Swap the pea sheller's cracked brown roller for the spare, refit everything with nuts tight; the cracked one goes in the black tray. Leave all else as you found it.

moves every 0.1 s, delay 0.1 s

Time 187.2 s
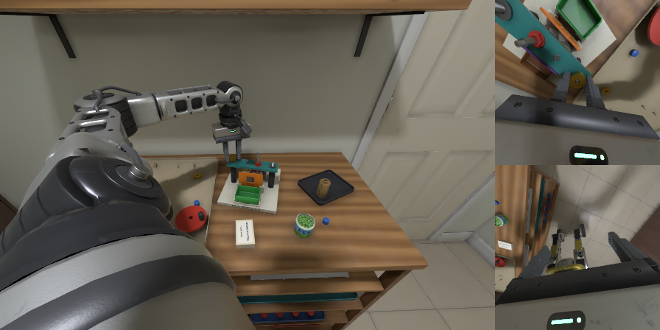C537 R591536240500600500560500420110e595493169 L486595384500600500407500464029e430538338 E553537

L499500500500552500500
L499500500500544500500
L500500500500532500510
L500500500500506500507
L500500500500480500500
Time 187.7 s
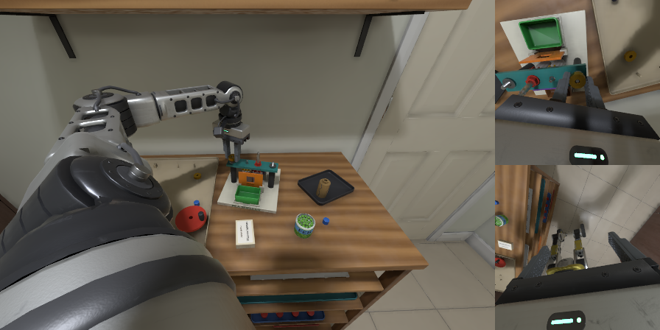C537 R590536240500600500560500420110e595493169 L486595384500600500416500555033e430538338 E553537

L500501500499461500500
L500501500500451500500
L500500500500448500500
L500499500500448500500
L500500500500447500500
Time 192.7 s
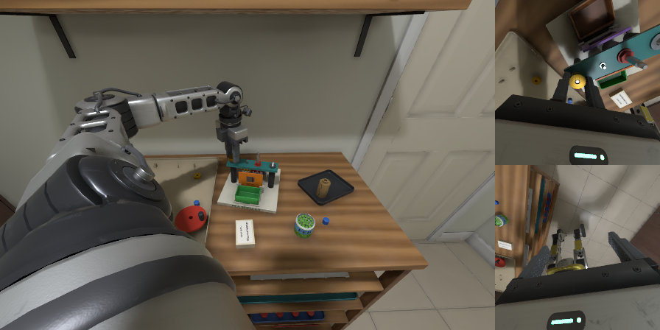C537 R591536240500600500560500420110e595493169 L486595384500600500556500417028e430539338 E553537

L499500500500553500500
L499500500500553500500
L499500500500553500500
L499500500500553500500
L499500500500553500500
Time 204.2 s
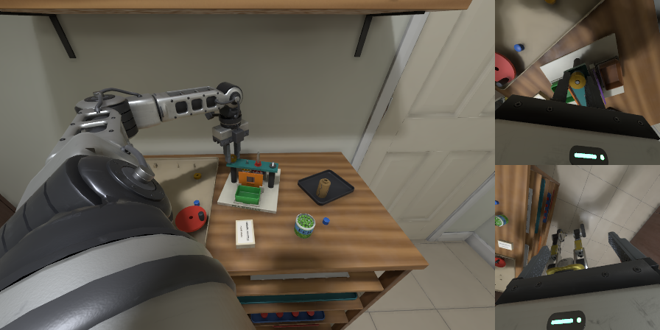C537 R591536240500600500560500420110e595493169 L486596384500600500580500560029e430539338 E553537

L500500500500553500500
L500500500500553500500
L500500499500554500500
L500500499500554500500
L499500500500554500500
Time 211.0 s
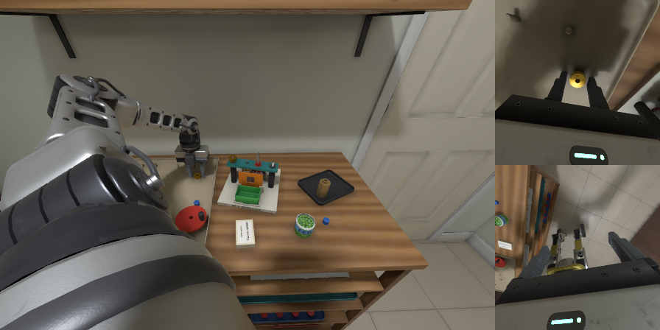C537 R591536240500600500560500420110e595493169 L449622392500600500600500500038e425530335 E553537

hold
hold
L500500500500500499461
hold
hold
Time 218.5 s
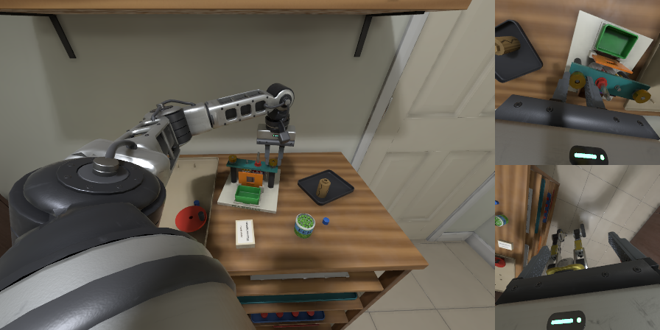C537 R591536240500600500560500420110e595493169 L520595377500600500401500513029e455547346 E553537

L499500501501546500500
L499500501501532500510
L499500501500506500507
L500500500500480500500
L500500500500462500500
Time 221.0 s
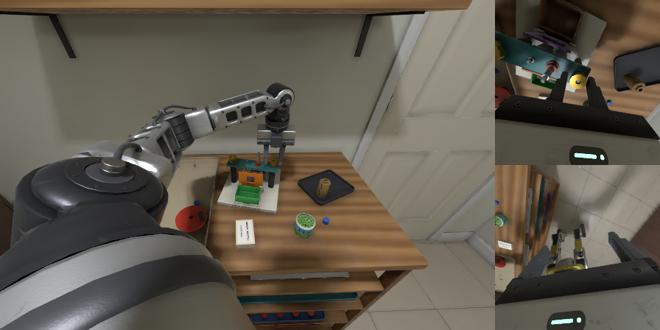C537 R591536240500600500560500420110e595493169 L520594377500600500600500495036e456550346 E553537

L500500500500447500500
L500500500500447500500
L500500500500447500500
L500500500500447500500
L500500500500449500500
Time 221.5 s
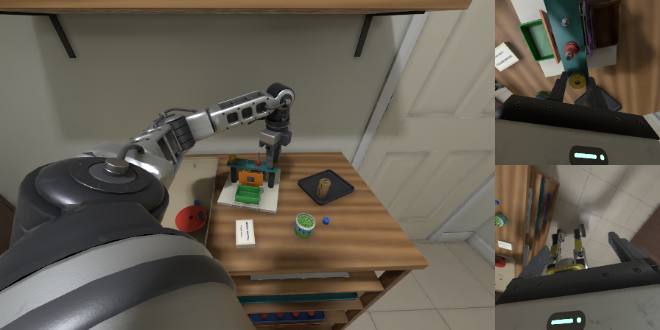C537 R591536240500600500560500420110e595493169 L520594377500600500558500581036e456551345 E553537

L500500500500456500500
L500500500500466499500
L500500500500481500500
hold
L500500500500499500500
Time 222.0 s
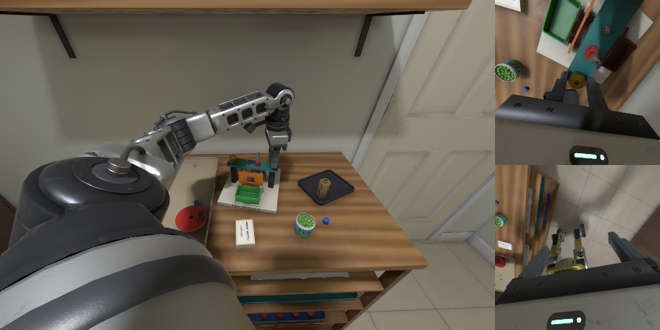C537 R591536240500600500560500420110e595493169 L520594377500600500491500600036e456553345 E553537

hold
hold
L500500500500514500464
L500500500500528500500
L500500500500540500500
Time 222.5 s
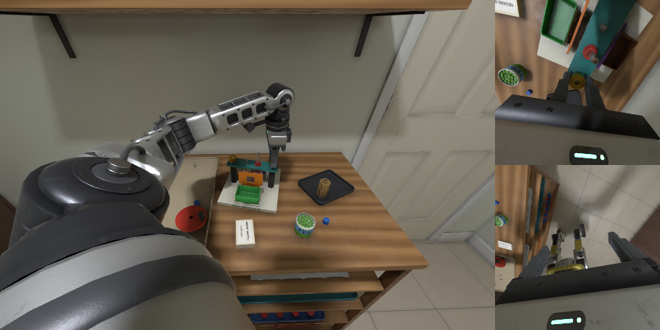C537 R591536240500600500560500420110e595493169 L520594377500600500505500600028e456553345 E553537

L500500500500549500500
L500500500500553500500
L500500499500553500500
L500500499500553500500
L500500499500553500500
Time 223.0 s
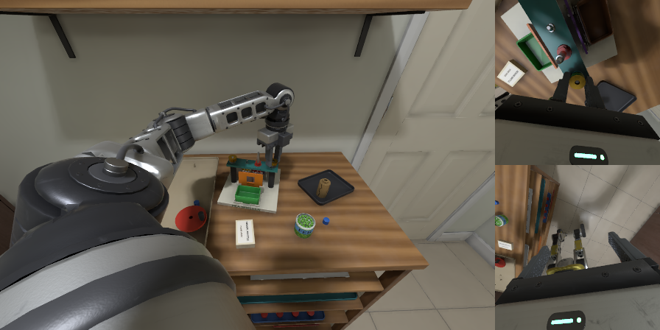C537 R591536240500600500560500420110e595493169 L520595377500600500583500556028e456551345 E553537

L500500499500553500500
L499500499500553500500
L499500499500553500500
L499500498500553501500
L498500499500553501500
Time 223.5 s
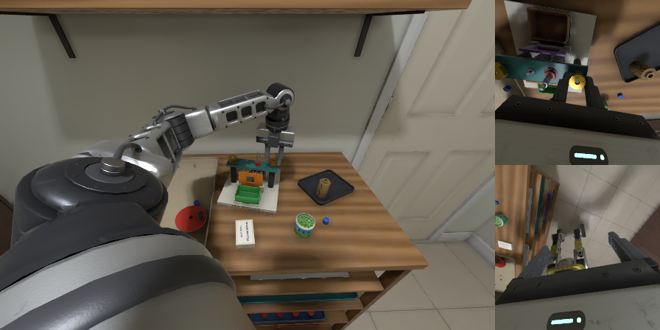C537 R590536240500600500560500420110e595493169 L520595377500600501592500461028e456550346 E553537

L498500499500554501500
L498500499500554501500
L497500499500553501500
L497500499500553501500
L497500500500553501500
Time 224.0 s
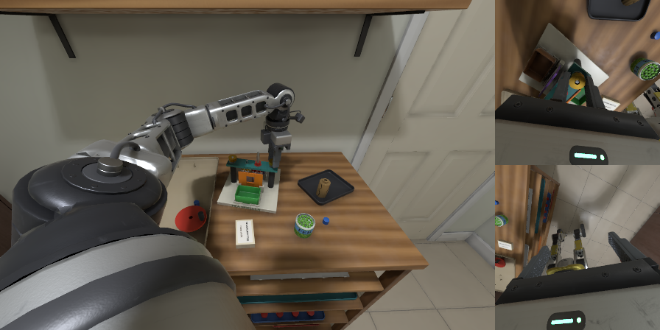C537 R591536240500600500560500420110e595493169 L521595377501600500517500401028e455549346 E553537

L497500500500553501500
L497500500501553501500
L497500501501553501500
L497500501501552501500
L497500501500552500500
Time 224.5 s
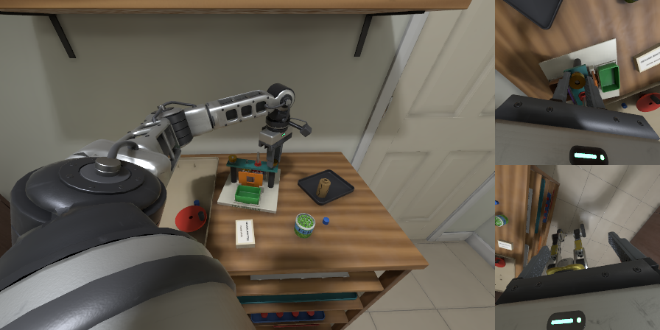C537 R591536240500600500560500420110e595493169 L520595377500600500433500426028e455548346 E553537

L498500502500553500500
L498500502501553501500
L498500502501553500500
L498500502501553500500
L499500502501551501500
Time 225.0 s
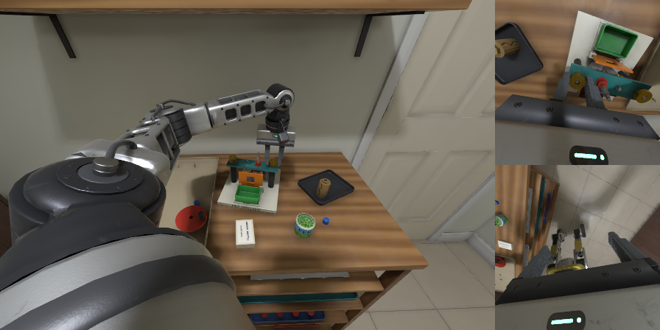C537 R591536240500600500560500420110e595493169 L520595376500600500401500515028e455547346 E553537

L499500502500544500500
L499500502500532500510
L500500502501506500507
L500500501501480500500
L500500499500461500500
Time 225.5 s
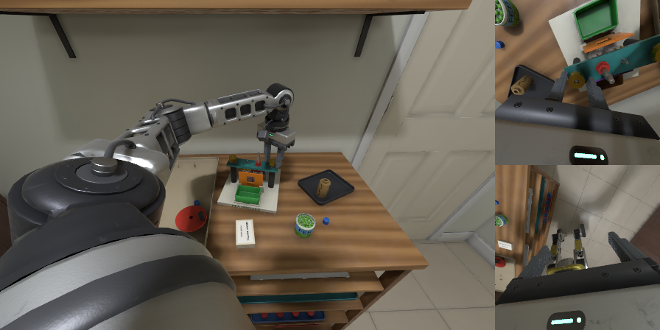C537 R591536240500600500560500420110e595493169 L520595377500600501425500567035e455546346 E553537

L500500499500451500500
L500500500500448500500
L500500500500447500500
L500501500500447500500
L500501500500447499500
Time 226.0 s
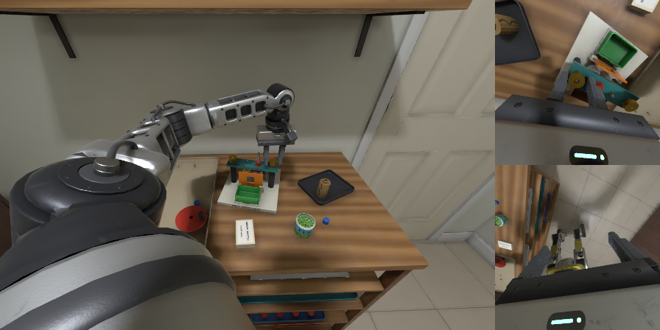C537 R591536240500600500560500420110e595493169 L520595377500600501402500481035e455547346 E553537

L500500500500447499500
L500499500500447500500e500498500
L500500500500447500500
L500500500500447500500
L500500500500447500500
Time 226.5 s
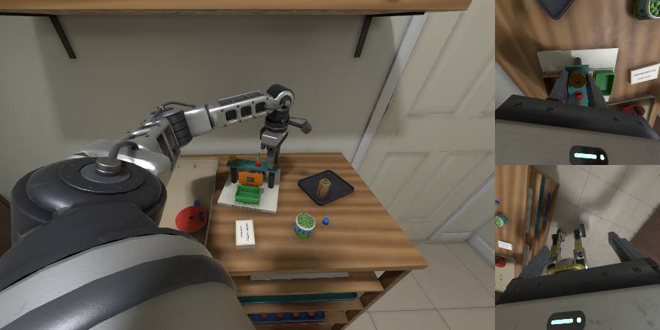C537 R591537240500600500560500420110e595493169 L520595377500600501463500407035e455548346 E553537

L500500500500447500500
L500500500500447500500
L500500500500447499500
L500500500500447499500
L500500501500447500500
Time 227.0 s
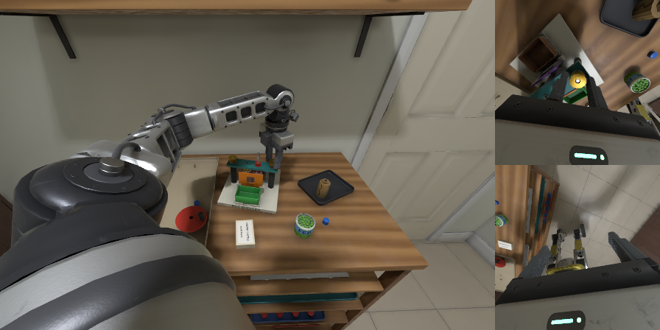C537 R591537240500600500560500420110e595493169 L520595377500600500558500418035e455549346 E553537

L500500500500447500500
L500500500500447500500
L500500500500447500500
L500500500500447500500
L500500500500447500500
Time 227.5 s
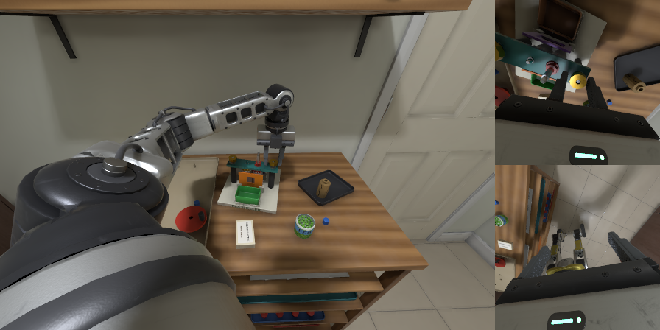C537 R591537240500600500560500420110e595493169 L520595377500600500600500494035e455550346 E553537

L500500500500448500500
L500500500500448500500
L500500500500447500500
L500500500500447500500
L500500500500448500500
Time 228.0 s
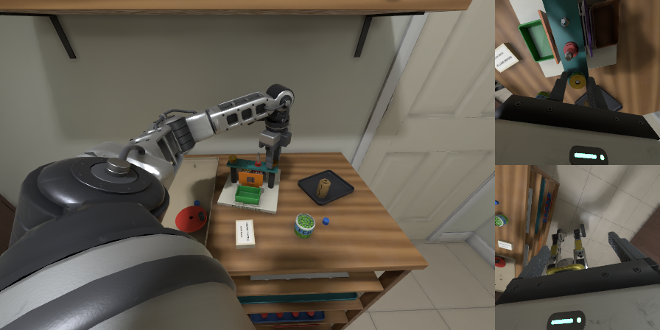C537 R591537240500600500560500420110e595493169 L520595377500600501551500586035e456552345 E553537

L500500500500456500500
L500500500500466500500
L500500500500481500500
L500500500500493500500
hold
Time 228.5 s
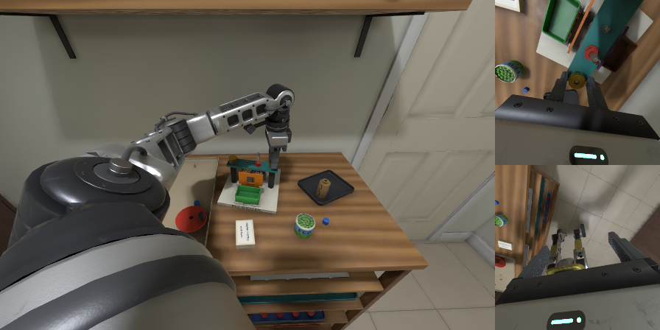C537 R591537240500600500560500420110e595493169 L520595377500600501492499600035e457553345 E553537

hold
L500501500500514500464
L500500500500529500500
L500500500500540500500
L500500500500548500500
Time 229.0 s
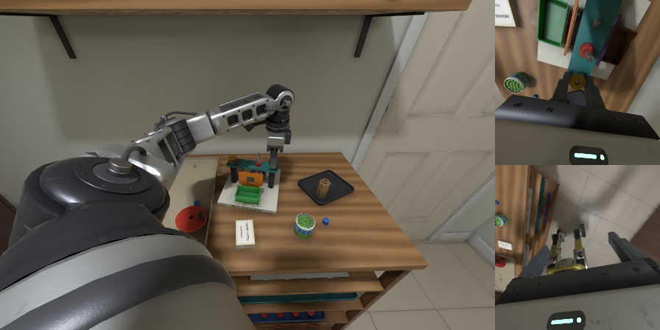C537 R591537240500600500560500420110e595493169 L520595377500600500512500599029e456553345 E553537

L500500500500552500500
L500500500500553500500
L500500499500553500500
L500500499500554500500
L499500499500554501500
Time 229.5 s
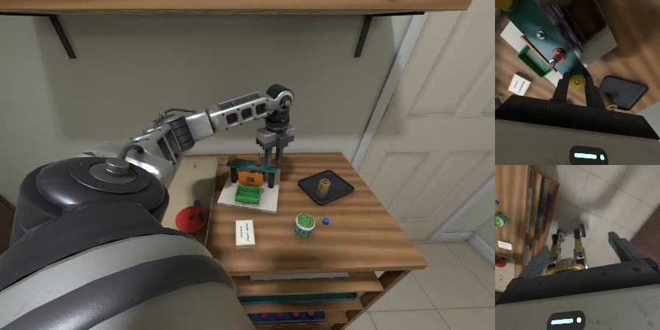C537 R591537240500600500560500420110e595493169 L520595377500600501592500539029e456551345 E553537

L499500499500553501500
L499500499500553500500
L499500499500553501500
L498500499500553501500
L498500499500553501500
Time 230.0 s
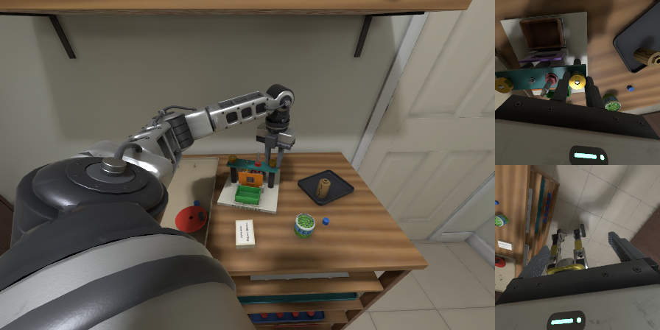C537 R590537240500600500560500420110e595493169 L520595377501600501582500443029e455550346 E553537

L498500499500553501500
L498500499500553501500
L498500500500553501500
L497500500500553501500
L497500500501553501500
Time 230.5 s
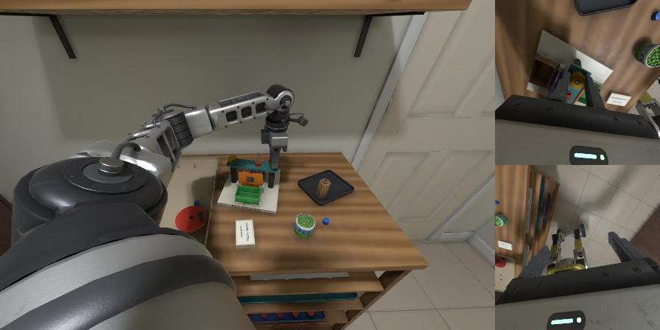C537 R591537240500600500560500420110e595493169 L520595377501600500507500400029e455549346 E553537

L497500500501553501500
L497500501501553501500
L498500501501552501500
L498500501501552501500
L498500501501553500500
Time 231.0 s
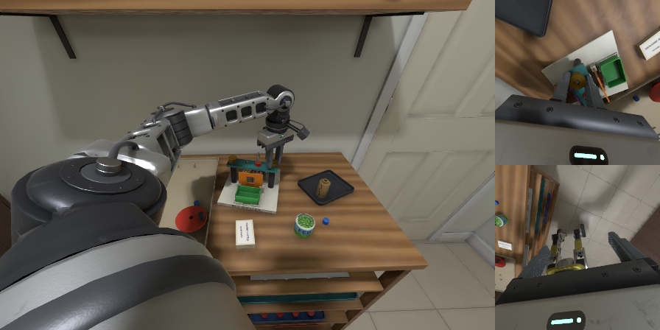C537 R590537240500600500560500420110e595493169 L520595377500600500415500448029e455548346 E553537

L498500501500553500500
L498500501500553500500
L499500501501553500500
L499500501501551500500
L499500501500544500500
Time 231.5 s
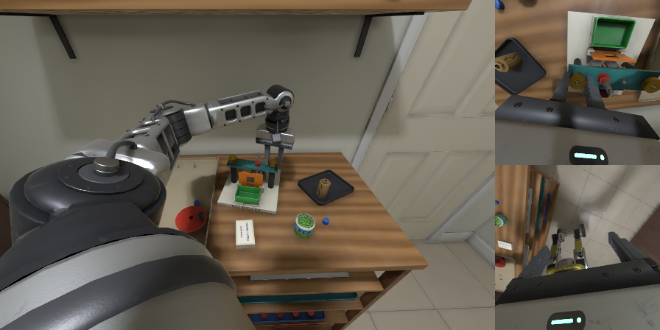C537 R591537240500600500560500420110e595493169 L520596377500600500406500535029e455547346 E553537

L499500501500532501510
L499500501500506500507
L500500501500480500500
L500500500500461500500
L500500500500451500500
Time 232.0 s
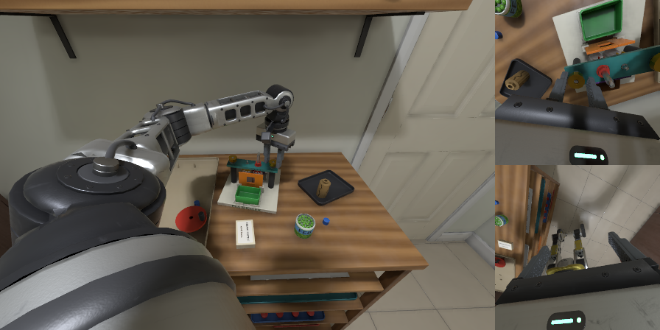C537 R591537240500600500560500420110e595493169 L520596377500600500421500562036e455547346 E553537

L500500500500448500500
L501500500500448500500
L501500500500447500500
L500500500500447500500
L499500500500447500500
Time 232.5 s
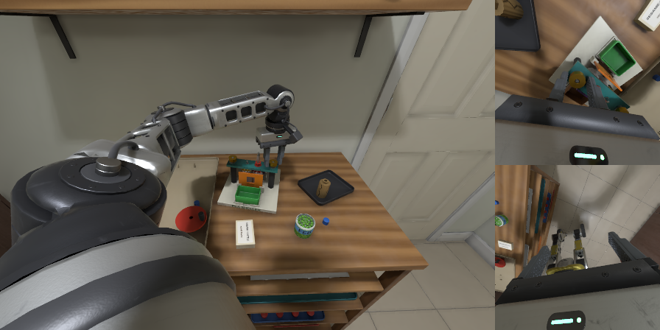C537 R591537240500600500560500420110e595493169 L520595377500600500404500471036e455548346 E553537

L500500500500447500500e499499500
L500500500500447500500
L500500500500447500500
L500500500500447500500
L500500500500447500500
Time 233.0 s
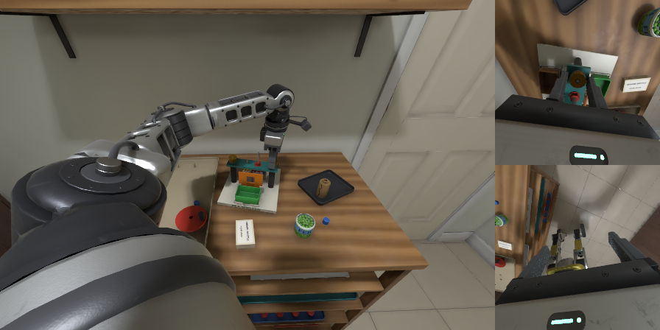C537 R591536240500600500560500420110e595493169 L520595377500600500482500402036e455548346 E553537

L500500500501447500500
L500500500501447500500
L500500500500447499500
L500500500500447499500
L500500500500447500500
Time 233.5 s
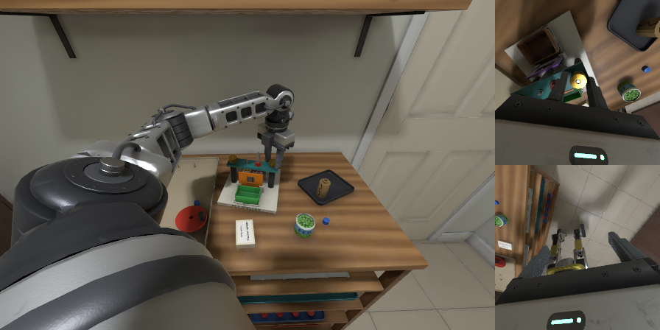C537 R591536240500600500560500420110e595493169 L520595377500600500573500431036e455549346 E553537

L500500499500447500500
L500500500500447500500
L500500500500447500500
L500500500500447500500
L500500500500447500500
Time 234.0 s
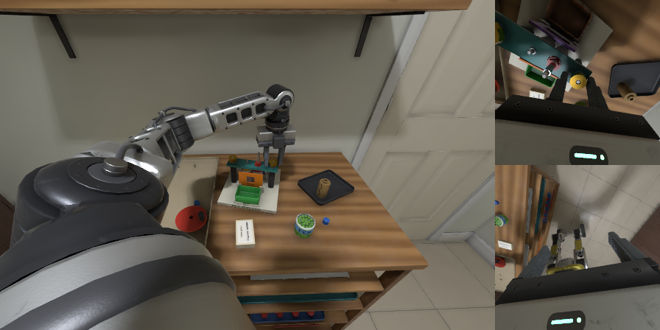C537 R591536240500600500560500420110e595493169 L520595377500600500597500524036e456551346 E553537

L500500500500447500500
L500500500500447500500
L500500500500447500500
L500501500500449500500
L500500500500456499500
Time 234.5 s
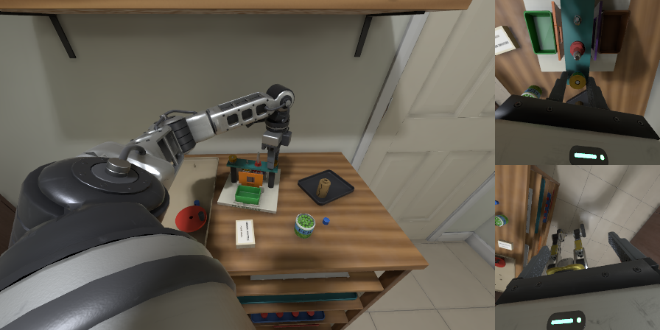C537 R591536240500600500560500420110e595493169 L520595377500600500533500594036e456552345 E553537

L500500500500466500500
L500500500500481500500
hold
L500500500500499500500
hold
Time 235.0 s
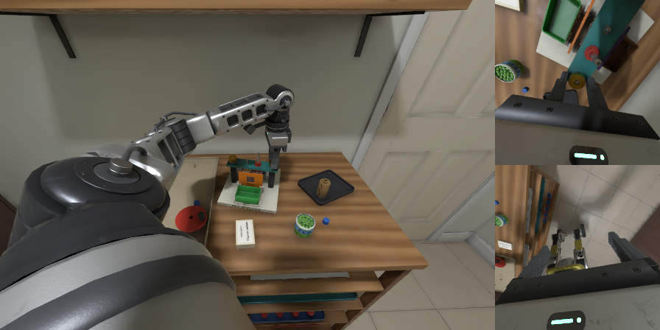C537 R591536240500600500560500420110e595493169 L520595377500600500492500600036e456553345 E553537

hold
L500500500500514500464
L500500500500528500500
L500500500500540500500
L500500500500549500500
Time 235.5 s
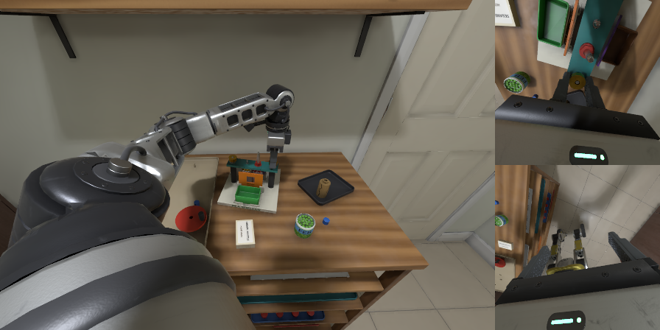C537 R591536240500600500560500420110e595493169 L520595377500600500519500598028e456553345 E553537

L500500500500552500500
L500500500500553500500
L500500499500553500500
L500500499500553500500
L499500499500553500500
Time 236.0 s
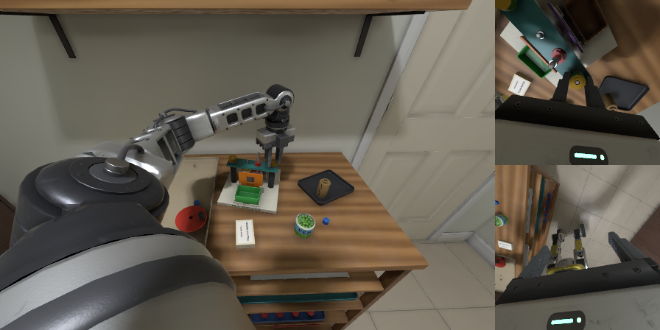C537 R591536240500600500560500420110e595493169 L520595377500600500592500539028e456551345 E553537

L499500499500553500500
L499500499500553501500
L499500499500553501500
L498500499500553501500
L498500499500553501500
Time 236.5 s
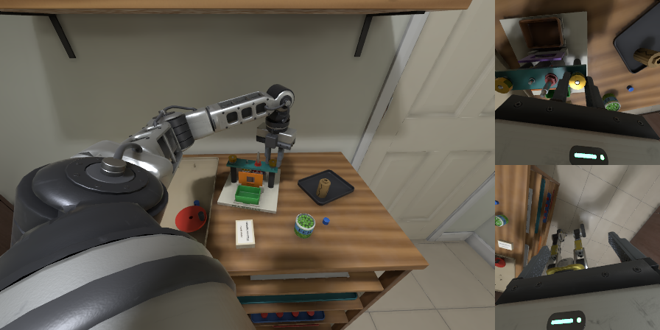C537 R591536240500600500560500420110e595493169 L520595377500600500583500444028e456550346 E553537

L498500499500553501500
L498500499500553501500
L497500500501553501500
L497500500501553501500
L497500500500553501500
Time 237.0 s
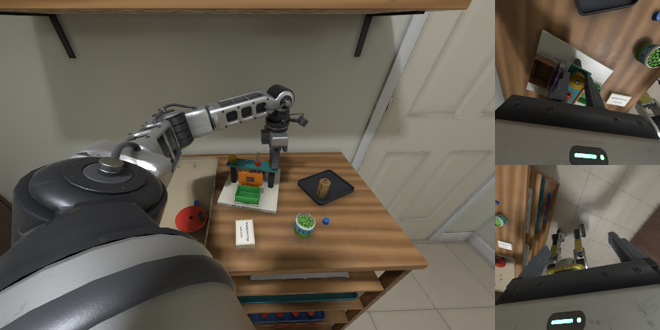C537 R591536240500600500560500420110e595493169 L520595377500600500497500400028e455549346 E553537

L497500500500553501500
L497500501500553501500
L497500501501553500500
L498500501501553500500
L498500501500553501500
